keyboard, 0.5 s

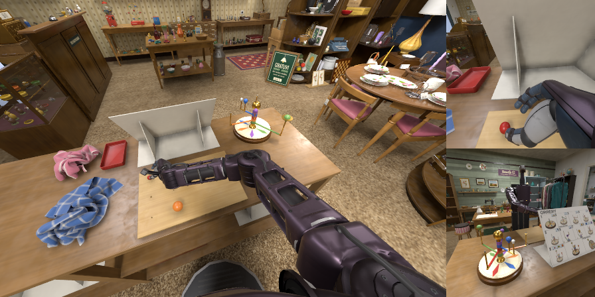R -296 532 356, -70 71 -1, -2 0 100, 32, tips 13 17 104, 20 62 105, 5 62 105, -8 34 55, -18 33 50. Base. Head -10 47. Camera 590, 0 73 68, 100 0 0

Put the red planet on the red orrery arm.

> a4 f5 s2
